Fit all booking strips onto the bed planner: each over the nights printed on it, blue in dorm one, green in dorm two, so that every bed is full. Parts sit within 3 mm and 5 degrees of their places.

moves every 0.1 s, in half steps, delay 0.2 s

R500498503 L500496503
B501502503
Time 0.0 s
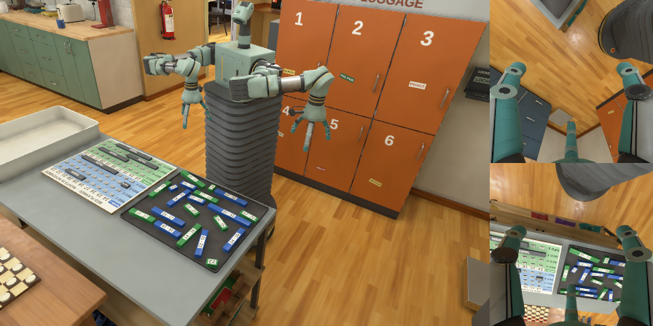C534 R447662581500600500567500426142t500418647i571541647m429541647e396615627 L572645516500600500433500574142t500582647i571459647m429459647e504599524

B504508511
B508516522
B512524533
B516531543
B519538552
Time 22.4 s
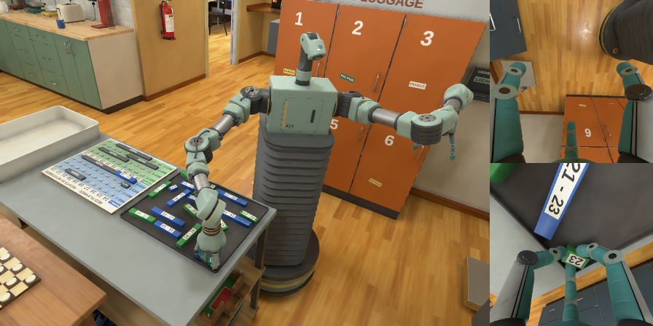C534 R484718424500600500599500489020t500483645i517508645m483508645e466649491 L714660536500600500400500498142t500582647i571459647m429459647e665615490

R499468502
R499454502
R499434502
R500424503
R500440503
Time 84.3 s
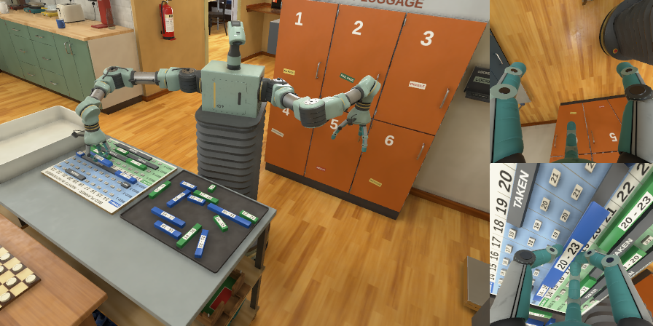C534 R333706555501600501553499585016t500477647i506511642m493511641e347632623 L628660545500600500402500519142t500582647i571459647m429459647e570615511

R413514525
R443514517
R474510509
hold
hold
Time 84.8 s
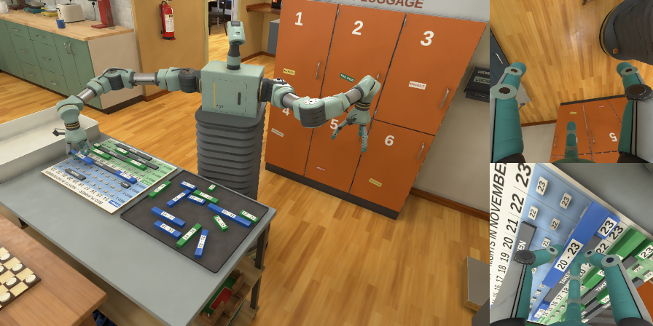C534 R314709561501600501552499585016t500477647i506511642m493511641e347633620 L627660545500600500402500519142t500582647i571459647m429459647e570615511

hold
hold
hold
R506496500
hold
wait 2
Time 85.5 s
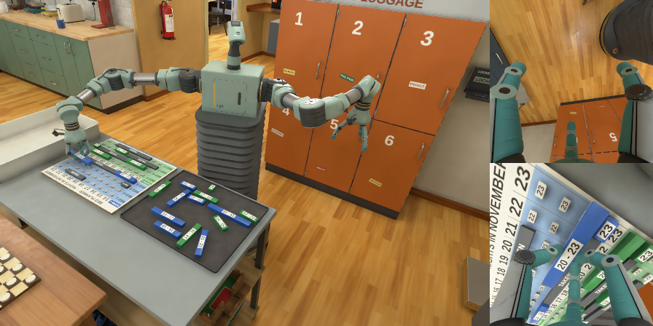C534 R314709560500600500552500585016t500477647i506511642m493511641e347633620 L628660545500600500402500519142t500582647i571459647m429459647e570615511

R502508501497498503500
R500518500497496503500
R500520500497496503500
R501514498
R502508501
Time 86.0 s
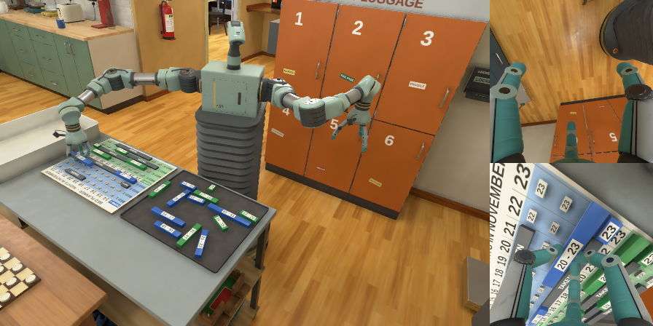C534 R314712560499600499551501586016t500477647i506511642m493511641e347634620 L628660545500600500402500519142t500582647i571459647m429459647e570615511

R503504503t500517492i491488492m509491493
Rt500506498i497496498m503496498
R502498501t500499500i501500500m499500500
R502498501t500498500i502501500m498501500
Rt500497499i503502500m497502500
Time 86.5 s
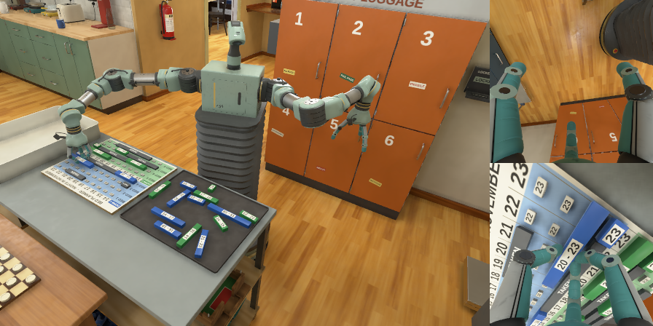C534 R314714560498600499551502586018t500476647i506512642m493512642e347634620 L628660545500600500402500519142t500582647i571459647m429459647e570615511

Rt500497499i504502500m496502500
Rt500496500i512502503m490502503
Rt500499500i513501503m489501504
Ri511500503m490500504
R502492501i507500502m493500502
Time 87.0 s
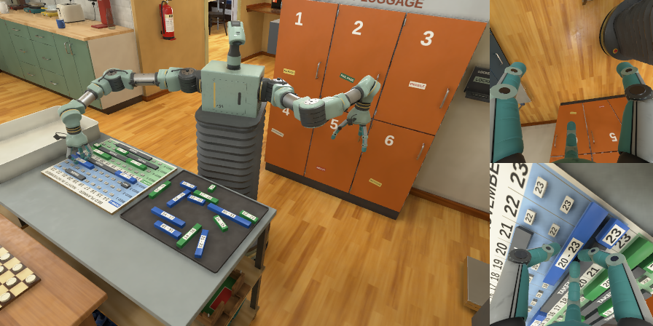C534 R314714560498600499551502586032t500471647i516514644m484514644e347634620 L628660545500600500402500519142t500582647i571459647m429459647e570615511

R502486501
R502476501m497500501
R502466501t500497500i504501500m496502500
R503458503
R503454503i503501500m497501500
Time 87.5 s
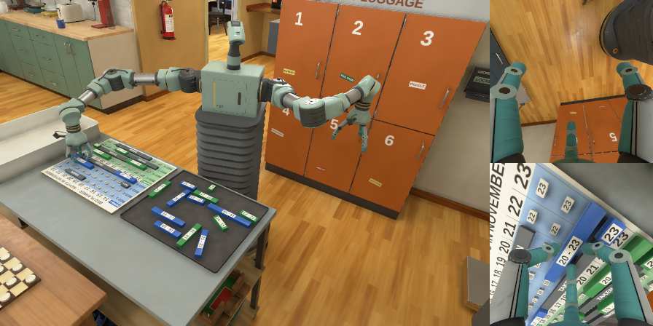C534 R314711560498600499551502586040t500472646i524514646m476514646e347633621 L628660545500600500402500519142t500582647i571459647m429459647e570615511

R503466503
hold
R502494501
hold
hold
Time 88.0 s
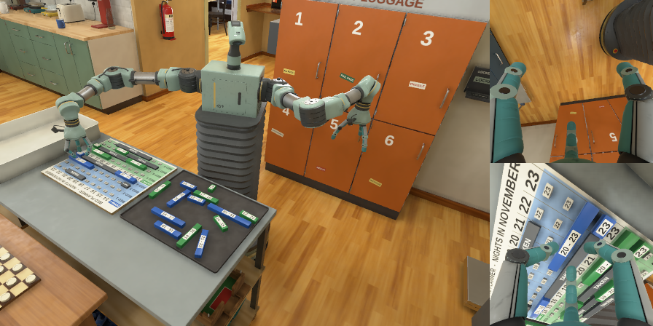C534 R314705560498600499551502586045t500469646i526515646m474515646e347632622 L628660545500600500402500519142t500582647i571459647m429459647e570615511

B501504504
B505515514
B511529528
B515542540
B517550547
B517551547
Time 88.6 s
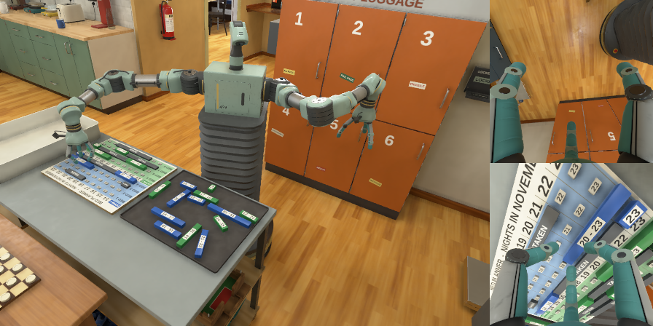C534 R327706542499600498544502590045t500469646i526515646m474515646e357632605 L641659550501600500401501512142t500582647i571459647m429459647e588616511

B515545542
B511534532
B506519519
hold
hold
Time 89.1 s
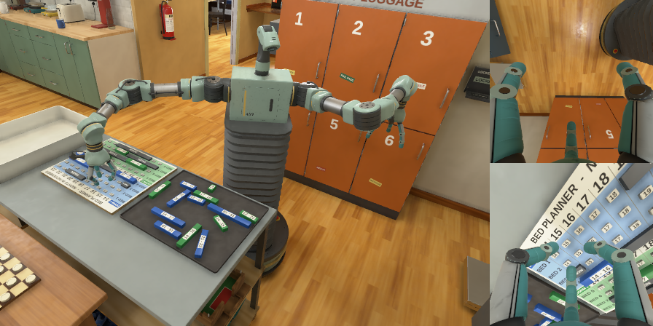C534 R362704509498600499532502595045t500469646i526515646m474515646e380632577 L672661560499600500400499498142t500582647i571459647m429459647e620614514

hold
hold
hold
hold
hold
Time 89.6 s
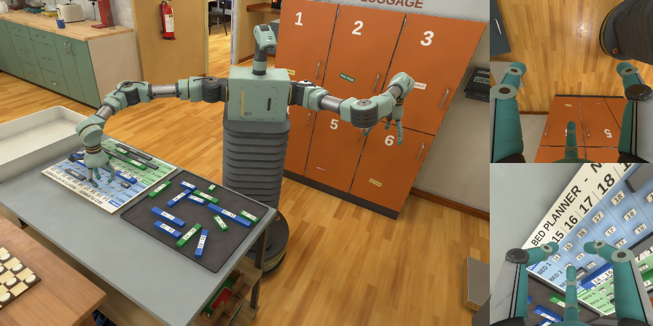C534 R359705509499600499532502595045t500469646i526515646m474515646e379632577 L669660560500600500400500499142t500582647i571459647m429459647e620615514

hold
hold
hold
hold
R515496495
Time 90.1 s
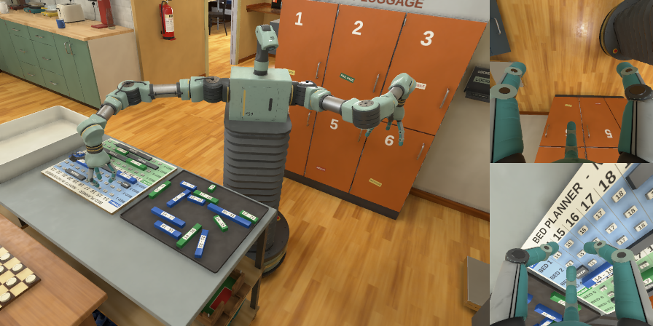C534 R359705510499600499532502595045t500469646i526515646m474515646e380632577 L669660560500600500400500499142t500582647i571459647m429459647e620615514

R529498485500502500500
R557502467500504500500
R581504451500506500500
R607504437500508500500
R619502429500510500500
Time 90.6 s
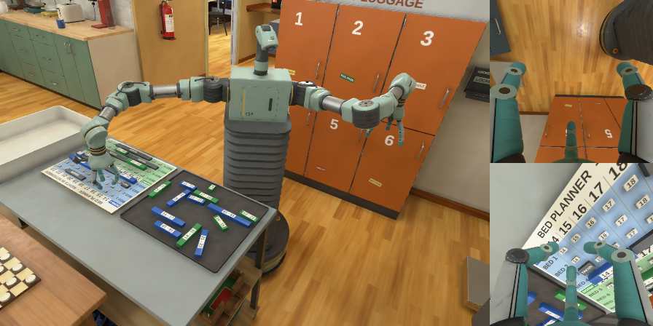C534 R368706504499600499534502594045t500469646i526515646m474515646e380633573 L670660560500600500400500499142t500582647i571459647m429459647e620615514

R629498424501510498500
R630496422501510498500
R630496422500510500500
R632498423498510499500
R630498422498510499500
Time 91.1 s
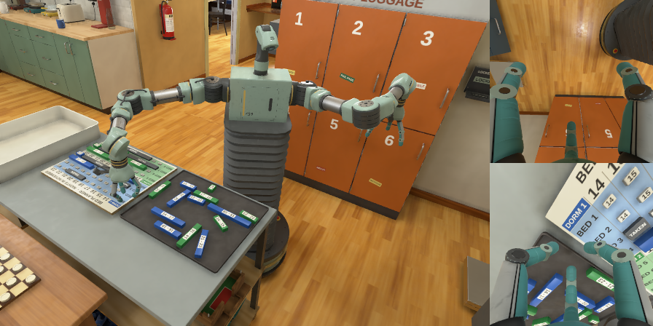C534 R397706486499600500541501591045t500469646i526515646m474515646e387637556 L670660560500600500400500499142t500582647i571459647m429459647e620615514

R629496424501510498500
R629498424500510500500e573510399
R628502425500508500500e581508403
R617510429498508499500
R602518440498508499500
